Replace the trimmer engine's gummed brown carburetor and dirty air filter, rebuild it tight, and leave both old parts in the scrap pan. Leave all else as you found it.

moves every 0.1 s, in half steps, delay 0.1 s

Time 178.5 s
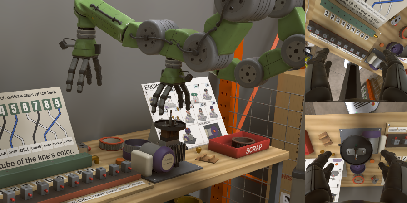C513 R523603698500600500427500431121t518431647i518569646m482569647r482430647e586561658 L450577655500600500531500595126t518574647i518426647m482426647r482574647e507532604

R501500496
hold
hold
hold
R501516498
R503534499
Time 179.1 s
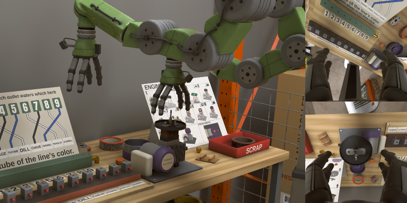C513 R523603698500600500427500431121t518431647i518569646m482569647r482430647e586562658 L450577654500600500531500595126t518574647i518426647m482426647r482574647e507532604

R503554497
R503560497
R501552496
R501532498
R501514498
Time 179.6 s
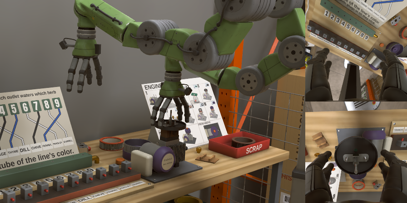C513 R523617698500600500427500431121t518431647i518569646m482569647r482430647e587568657 L450577655500600500531500595126t518574647i518426647m482426647r482574647e507532604

hold
hold
Rt500504500i500497500m500498500r500502500
Rt500509500i500491500m500493500r500507500
Rt500512499i500488500m500489499r500511499
